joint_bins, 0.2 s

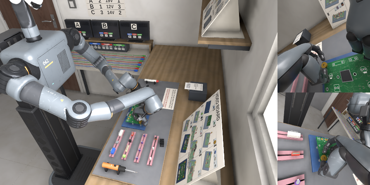R joints 62 17 -67 62 102 -82 -94, 513 42 843, 0 0 -100, -78 62 0, 12, tips 17 26 107, 26 67 109, 6 43 75, -13 40 67. L joints 8 38 -41 113 -1 -76 70, 516 188 844, 0 -1 -100, -95 -30 0, 12, tips 18 -26 108, 26 -67 109, 6 -43 74, -13 -41 66. Torso joints 712. Base. Camera 752 -691 1653, -24 75 -61, 96 26 -6

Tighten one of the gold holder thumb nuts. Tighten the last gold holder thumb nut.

132 120 128 114 129 118 111 16 128 131 128 128 124 128 128 128 128 128 128 128 130 120 128 123 121 115 139 14 128 124 128 128 132 128 128 128 128 128 128 128 128 128 128 128
